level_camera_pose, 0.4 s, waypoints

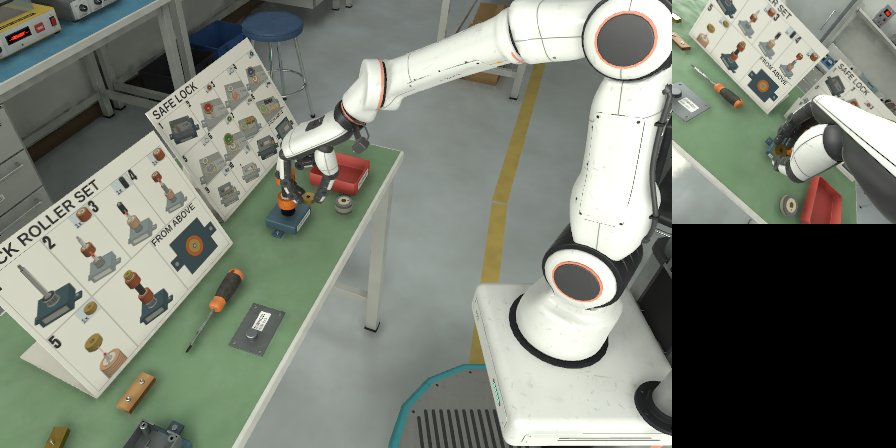R -57 692 826, 0 100 0, -98 0 19, 19, tips 21 46 176, 34 85 178, 9 88 178, -14 58 81, -31 59 73. Camera 1654, 0 69 73, 100 0 0
R486673456500600500402500519019t500500500i500500500m500500500r500500500l500500500

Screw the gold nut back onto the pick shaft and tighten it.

R475659471500600500402500518005t501511497i499495498m499495497r499502499l500501499
